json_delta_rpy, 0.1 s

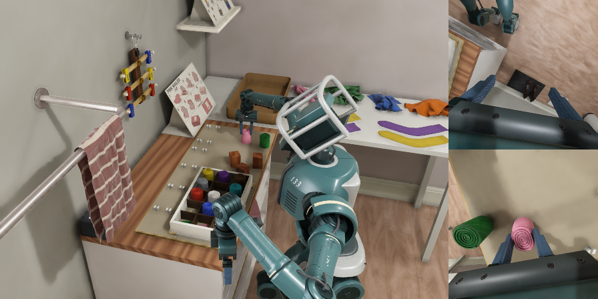R 223 -770 75, -1 1 -100, 99 -16 -1, 40. L 351 328 290, -1 -1 -100, 0 100 -1, 110. Base. Camera 379 1163 1210, -2 -84 -54, -100 2 0

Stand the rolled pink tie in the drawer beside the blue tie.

{"right": {"position": {"x": 3.0, "y": 8.6, "z": 12.6}}}
